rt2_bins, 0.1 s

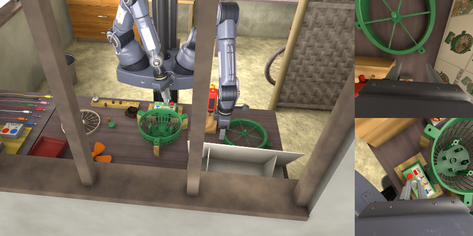R 267 64 94, 11 23 -97, 90 -44 0, 17. L 465 340 92, 0 0 -100, 100 0 0, 65. Base. Camera 1463 226 1085, -73 -7 -68, -10 99 1

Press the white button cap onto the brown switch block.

0 128 128 126 128 128 128 238 128 128 128 128 128 128 104 128 128 128
